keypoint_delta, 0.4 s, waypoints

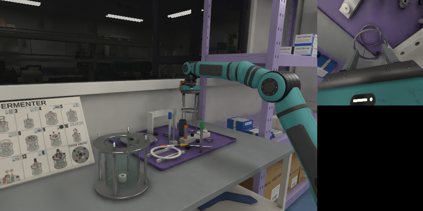R 197 243 1317, 0 100 0, -99 0 -14, 66. Base. Camera 1212, 0 19 98, 100 -2 0

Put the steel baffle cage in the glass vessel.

R500530501499501502500501500 B500499500
